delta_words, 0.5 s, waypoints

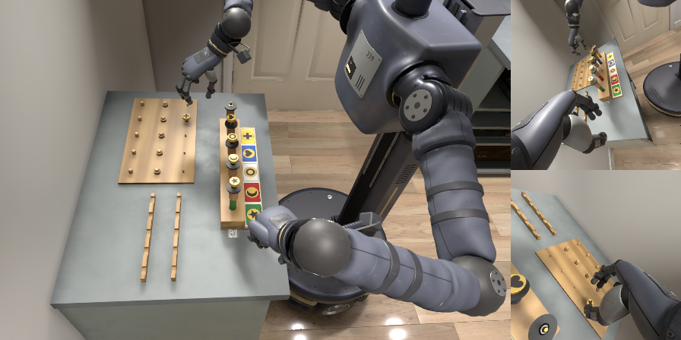R -101 696 821, -2 100 0, -91 -2 -40, 39, tips 15 20 124, 23 74 125, 6 74 125, -10 40 66, -22 39 60. L 90 625 331, 0 100 0, 41 0 -91, 31, tips 15 -24 124, 24 -70 125, 6 -70 125, -10 -40 66, -21 -39 60. Base. Camera 829, 6 77 63, 100 -8 0

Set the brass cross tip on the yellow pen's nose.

R left 43 down 83 away 37 tipright 1 close 1t500500500i500500499m500500500r500500500l501500500 L left 1 down 1 tipaway 0 open 1t501500500i500500500m501501500r500500499l501499499 B500500500
